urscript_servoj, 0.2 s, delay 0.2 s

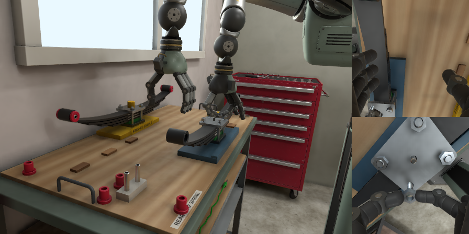R joints 107 -17 -117 101 -56 11 -24, 352 129 123, 0 -1 -100, -64 -77 1, 13, tips 0 -17 129, 23 92 138, 0 13 130, -23 82 143. L joints 116 57 -123 118 -74 7 -33, 455 319 190, -1 1 -100, 100 0 -1, 93, tips 0 56 145, 23 -54 147, 0 -54 147, -23 -54 147. Torso joints 806. Base. Camera 150 967 343, 39 -89 -26, -91 -41 5
servoj([1.8735, -0.2893, -2.0441, 1.7579, -0.9821, 0.1904, -0.4169]) # right
rq_move(229) # right
set_thumb([0.000, -0.017, 0.129]) # right
set_index([0.023, 0.092, 0.138]) # right
set_middle([0.000, 0.013, 0.130]) # right
set_ring([-0.023, 0.082, 0.143]) # right
servoj([2.0186, 1.0035, -2.1500, 2.0552, -1.2980, 0.1168, -0.5751]) # left
rq_move(68) # left
set_thumb([0.000, 0.056, 0.145]) # left
set_index([0.023, -0.054, 0.147]) # left
set_middle([0.000, -0.054, 0.147]) # left
set_ring([-0.023, -0.054, 0.147]) # left
set_torso([0.806])
set_base([0.000, 0.000, 0.0000])

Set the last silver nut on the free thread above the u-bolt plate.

servoj([1.8558, -0.2852, -2.0628, 1.7708, -0.9543, 0.1483, -0.4435]) # right
rq_move(255) # right
set_thumb([0.000, -0.015, 0.128]) # right
set_index([0.023, 0.091, 0.139]) # right
set_middle([0.000, 0.009, 0.128]) # right
rq_move(66) # left
set_thumb([0.000, 0.057, 0.145]) # left
set_base([0.000, 0.000, -0.0002])
